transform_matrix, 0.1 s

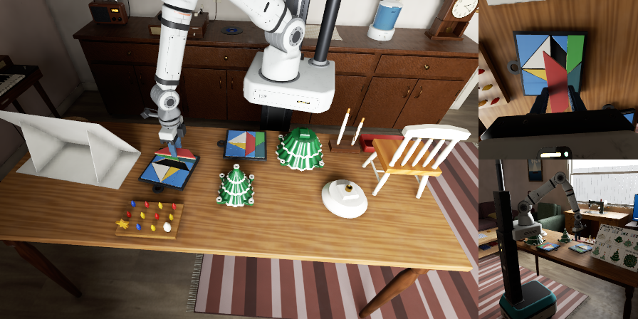R 427 -307 100, 0 1 -100, -100 -8 0, 38. Base. Camera 1067 82 774, -69 -16 -71, -25 97 2
matrix: 0.076 -0.997 -0.004 0.427 -0.997 -0.076 0.006 -0.307 -0.006 0.003 -1.000 0.100; gripper: 0.038
base: 0.000 0.000 0.000

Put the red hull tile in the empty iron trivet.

matrix: -0.005 -1.000 0.000 0.426 -1.000 0.005 -0.001 -0.331 0.001 0.000 -1.000 0.058; gripper: 0.028
